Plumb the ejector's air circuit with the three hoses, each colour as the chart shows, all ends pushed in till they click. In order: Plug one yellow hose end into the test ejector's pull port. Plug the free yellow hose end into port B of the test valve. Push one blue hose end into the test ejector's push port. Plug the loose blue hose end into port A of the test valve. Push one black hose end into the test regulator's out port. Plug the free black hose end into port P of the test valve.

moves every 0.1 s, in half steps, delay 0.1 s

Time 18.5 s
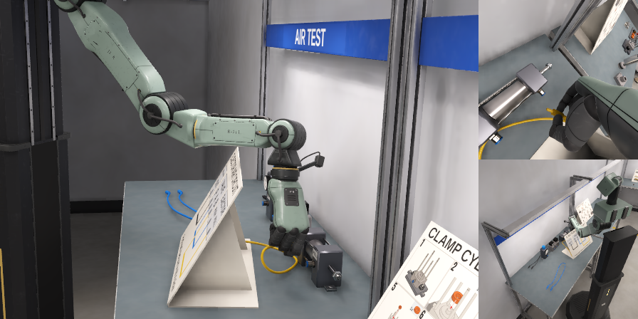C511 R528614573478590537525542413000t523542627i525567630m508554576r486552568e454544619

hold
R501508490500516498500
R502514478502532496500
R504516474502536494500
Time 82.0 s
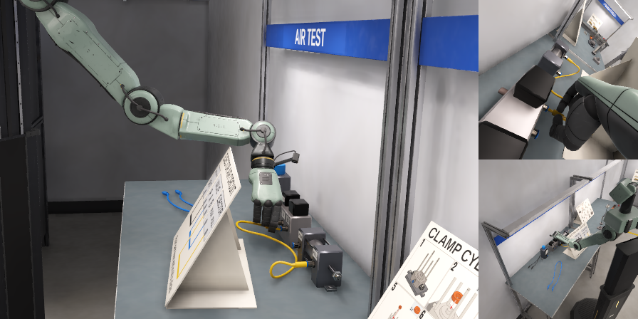C511 R524623632497600508508508401000t523543628i525567630m508554576r486552567e435544661

R508498501
R512498501
hold
hold
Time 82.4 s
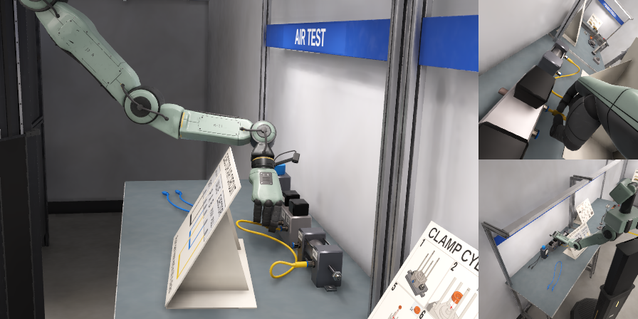C511 R524623632497600508508508401000t522544628i525568630m508554576r486552567e435544661

R510500501
hold
hold
hold
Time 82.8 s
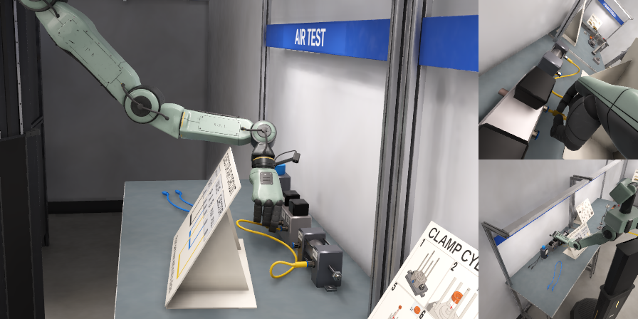C511 R524623632497600508508508401000t522544628i525567630m508554576r486552567e436543661

R494500500
R480500499
R480504499
hold
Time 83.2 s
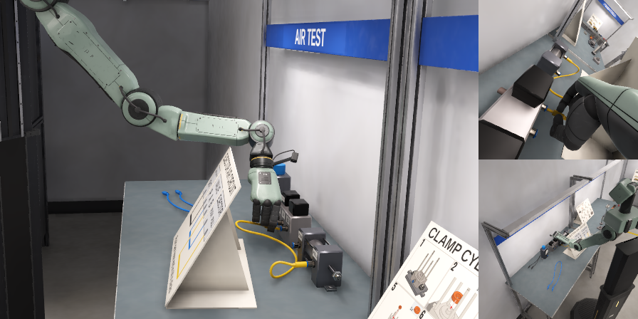C511 R522623632497600508508508401000t523544628i525567630m508554576r486552567e432546661

Rt503516492i504482488m500500499
R500500498t503512494i503486490m500501498r500500499
Rt502508497i502490493
Rt502507497
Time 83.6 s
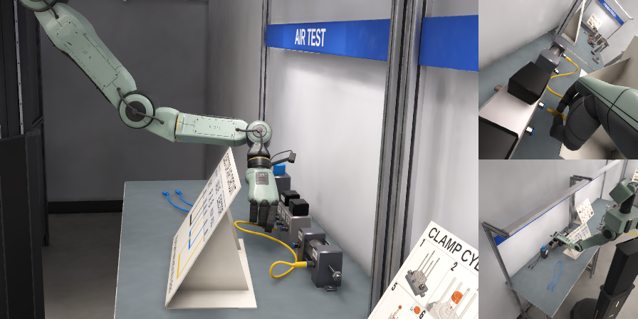C511 R521623631497600508508508401000t523543628i525567630m508554575r486552567e432547661

Rm500500501
hold
hold
R502496502500504502500
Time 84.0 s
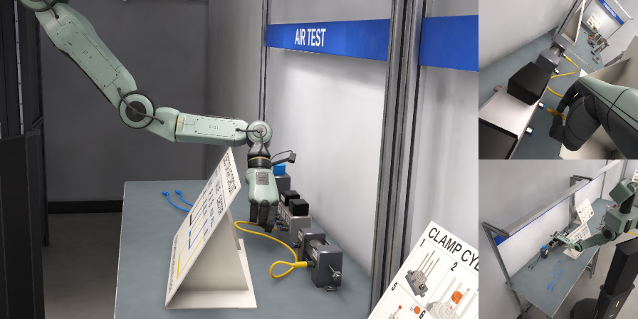C511 R521623631497600508508508401000t523542629i525567630m508555575r486552566e432547661

R506494502500506502500r500500501
R510494503
R510498503
R510500503
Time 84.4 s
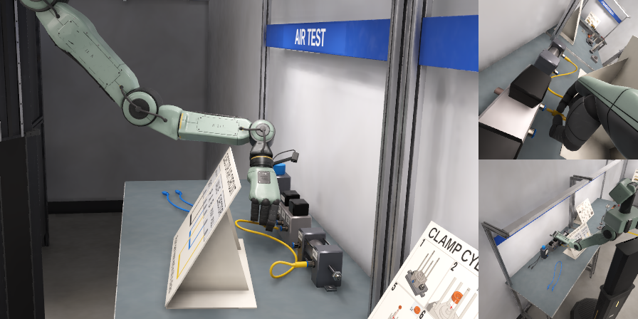C511 R522622632497600508505508400000t523542629i525567630m508555575r486552567e434545661

R508500503
R506498500
hold
hold
